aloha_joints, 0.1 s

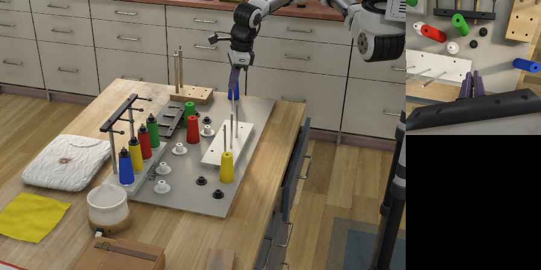R joints 59 100 -87 128 -88 80 46, 651 50 144, 16 7 -98, 40 -91 0, 5. Torso joints 622. Base. Camera 234 1516 897, 28 -80 -52, -95 -33 -1
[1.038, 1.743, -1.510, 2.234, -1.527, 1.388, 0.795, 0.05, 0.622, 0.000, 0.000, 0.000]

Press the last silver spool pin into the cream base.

[1.007, 1.739, -1.502, 2.342, -1.539, 1.386, 0.850, 0.00, 0.622, 0.000, 0.000, 0.000]
